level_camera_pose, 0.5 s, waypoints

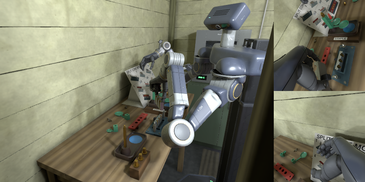R 68 266 1231, -17 71 -69, -97 0 23, 44, tips 15 17 124, 21 76 126, 4 77 126, -12 77 122, -27 79 109. L 114 333 820, -5 100 -3, 36 -1 -93, 35, tips 13 -12 124, 14 -79 125, 6 -45 63, -10 -43 56, -22 -41 51. Base. Camera 547, 0 34 94, 100 1 0
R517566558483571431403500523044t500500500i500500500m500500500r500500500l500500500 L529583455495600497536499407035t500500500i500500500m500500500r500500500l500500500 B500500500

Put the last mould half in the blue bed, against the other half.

Rm500501500 L539597468494600499501499400020t502476496i503524495
